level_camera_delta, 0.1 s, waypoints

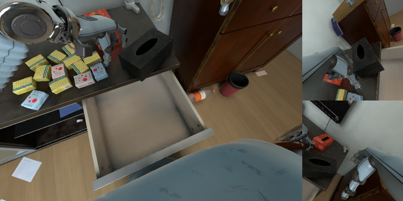R 138 155 363, 0 100 0, -39 0 92, 108, tips 16 23 126, 25 155 127, 7 155 127, -11 156 122, -28 156 103. L -122 300 319, -5 100 -7, -44 -8 -89, 51, tips 17 -37 127, 16 -141 128, 7 -69 81, -9 -63 72, -20 -60 63. Camera 1011, 0 91 43, 100 0 0

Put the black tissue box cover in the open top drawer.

R500500500500500500500 L545517520499526499499t500501500i500500500m501500500r500500500l501500500
